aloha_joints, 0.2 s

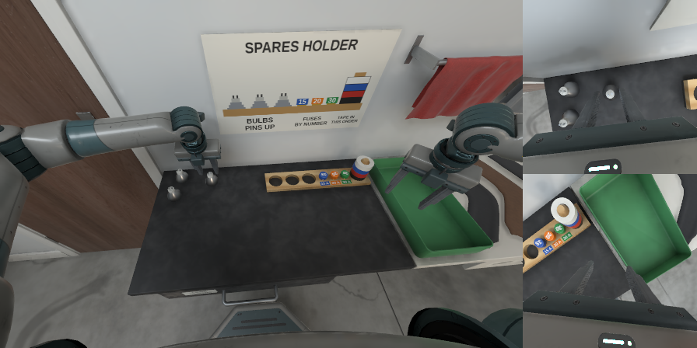R joints 110 82 -114 136 -100 85 -85, 417 -435 947, 11 -9 -99, -66 -75 0, 78. L joints 80 36 -92 109 65 -81 76, 624 154 867, 26 1 -97, 1 -100 0, 46. Torso joints 702. Base. Head -4 50. Camera 132 -7 1422, 64 -4 -77, -7 -100 0
[1.402, 0.631, -1.611, 1.907, 1.140, -1.419, 1.330, 0.36, 1.919, 1.431, -1.993, 2.369, -1.739, 1.492, -1.483, 0.61, 0.702, 0.000, 0.000, 0.000, -0.069, 0.871]

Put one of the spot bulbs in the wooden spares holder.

[1.385, 0.627, -1.617, 1.899, 1.122, -1.407, 1.331, 0.36, 1.919, 1.431, -1.993, 2.369, -1.740, 1.492, -1.483, 0.61, 0.702, 0.000, 0.000, 0.000, -0.068, 0.871]
